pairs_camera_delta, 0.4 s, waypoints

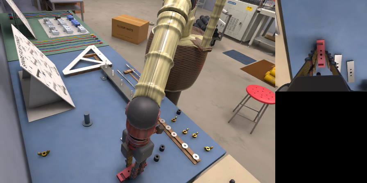R -18 265 603, -11 77 63, -60 -56 57, 27. Base. Camera 605, 11 -77 -63

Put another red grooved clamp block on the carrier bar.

position x=+1 y=-49 z=-21 grip=-10 | base forward=+0 left=+0 turn_left=+0.0
